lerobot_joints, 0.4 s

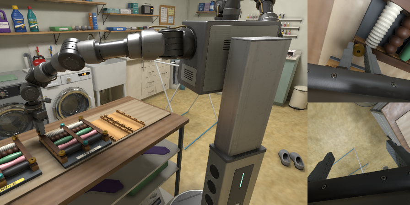R joints 135 33 -91 137 -76 43 -160, 339 -187 453, 0 0 -100, 0 100 0, 110. L joints 82 70 -138 39 -45 38 -155, 329 818 77, 0 0 -100, -77 -63 0, 23. Torso joints 834. Base. Camera -610 589 582, 85 -34 -40, -36 -93 1
{"right_j1.pos": 135.4, "right_j2.pos": 32.7, "right_j3.pos": -90.6, "right_j4.pos": 136.8, "right_j5.pos": -75.7, "right_j6.pos": 43.1, "right_j7.pos": -160.4, "right_grip.pos": 100, "left_j1.pos": 81.7, "left_j2.pos": 70.3, "left_j3.pos": -138.2, "left_j4.pos": 38.5, "left_j5.pos": -45.2, "left_j6.pos": 38.3, "left_j7.pos": -155.0, "left_grip.pos": 21, "t1.pos": 834.1, "forward.pos": 0.0, "left.pos": 0.0, "turn_left.pos": 0.0}

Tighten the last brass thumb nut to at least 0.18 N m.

{"right_j1.pos": 135.4, "right_j2.pos": 32.6, "right_j3.pos": -90.7, "right_j4.pos": 136.7, "right_j5.pos": -75.7, "right_j6.pos": 43.1, "right_j7.pos": -160.4, "right_grip.pos": 100, "left_j1.pos": 83.3, "left_j2.pos": 70.4, "left_j3.pos": -141.3, "left_j4.pos": 39.5, "left_j5.pos": -43.3, "left_j6.pos": 38.9, "left_j7.pos": -164.2, "left_grip.pos": 35, "t1.pos": 834.1, "forward.pos": 0.0, "left.pos": 0.0, "turn_left.pos": 0.0}
